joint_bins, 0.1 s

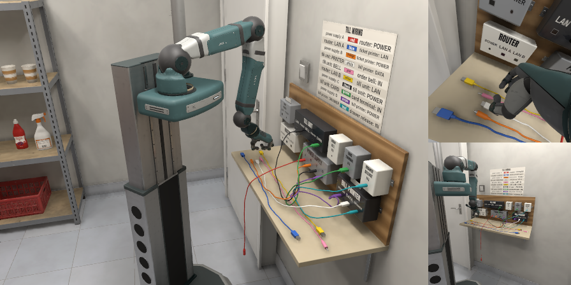R joints -67 71 123 -52 34, 193 395 944, -27 22 -94, 76 65 -6, 9, tips 18 30 106, 18 65 108, 6 43 74. Torso joints 936. Base. Camera 897 -918 1664, -54 73 -41, 81 58 -3

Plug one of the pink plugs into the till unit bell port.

130 136 121 124 119 27 128 128 128 128 128 128 128 128 128 128 128 128 128
